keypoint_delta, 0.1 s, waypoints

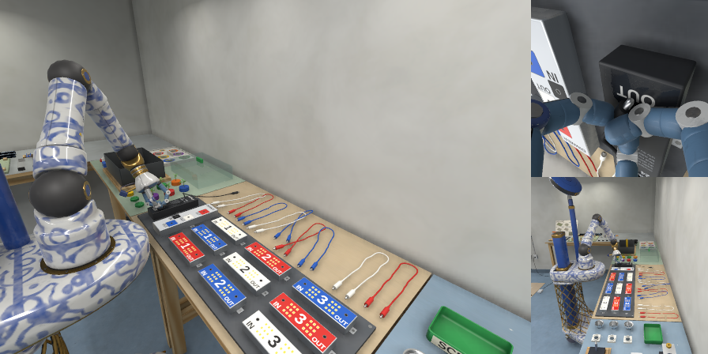R -399 493 889, 52 82 -24, -11 35 93, 0, tips 0 -13 133, -1 -2 120, -2 9 132. Base. Camera 538, 1 37 93, 100 -1 0

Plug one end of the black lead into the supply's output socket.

R503507499497504505498501496t500507496i508507510m502491495 B500500500
